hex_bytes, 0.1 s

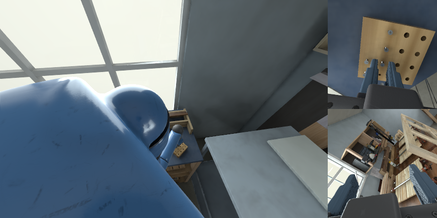R 482 93 -685, 40 1 -92, -67 69 -28, 94. L 96 853 410, 1 100 0, 70 -1 -72, 18. Base. Head 62 46. Camera 1762, 0 72 69, 100 0 0

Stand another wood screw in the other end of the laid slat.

800800800800800800000801800831800800800CF0800800800800800
